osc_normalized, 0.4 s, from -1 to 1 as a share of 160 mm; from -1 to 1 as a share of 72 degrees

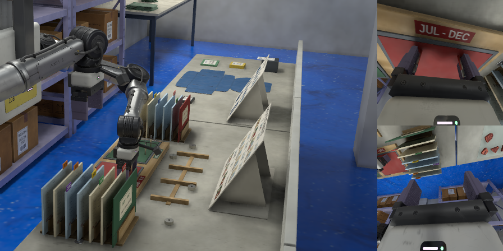R 418 -280 411, 0 0 -100, 0 -100 0, 94. L 399 139 49, -1 0 -100, 1 -100 0, 85. Base. Camera 922 -1574 862, -17 93 -33, 98 20 6

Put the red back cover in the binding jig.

[0.000, 0.000, 0.000, 0.000, 0.000, 0.000, -1.00, -0.010, -0.014, -0.011, 0.006, -0.008, 0.000, -1.00, 0.000, 0.000, 0.000]
